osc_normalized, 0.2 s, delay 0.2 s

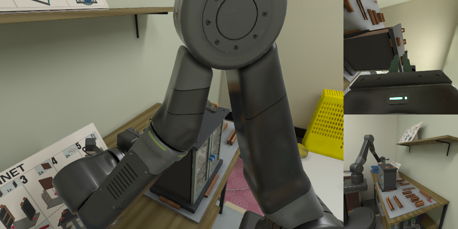R 415 0 293, -7 -99 -13, -8 -12 99, 11. Base. Camera 139 363 614, 47 -75 -48, -85 -52 -2

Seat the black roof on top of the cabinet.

[-0.024, -0.017, 0.053, 0.133, -0.135, -0.135, 1.00, 0.000, 0.000, 0.000]
